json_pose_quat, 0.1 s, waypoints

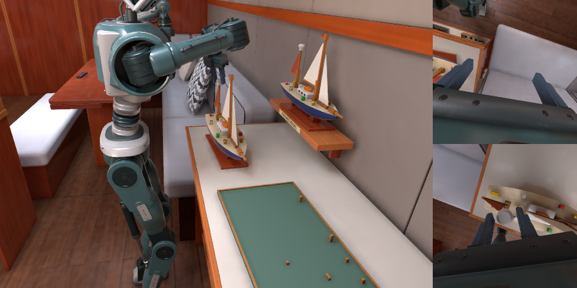R 379 170 285, 23 12 -97, 50 -87 1, 42. L 174 458 360, 1 -1 -100, 0 100 -1, 110. Base. Camera 49 -1125 629, 22 87 -44, 97 -23 2
{"right": {"position": [0.379, 0.170, 0.285], "rotation": [0.031, -0.958, -0.256, -0.127], "gripper": 0.042}, "left": {"position": [0.174, 0.458, 0.360], "rotation": [0.003, 0.000, 1.000, -0.006], "gripper": 0.110}, "base": [0.000, 0.000, 0.000]}

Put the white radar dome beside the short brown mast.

{"right": {"position": [0.375, 0.170, 0.314], "rotation": [0.025, -0.958, -0.257, -0.127]}, "left": {"rotation": [0.000, 0.000, 1.000, 0.000]}, "base": [0.000, 0.001, 0.000]}
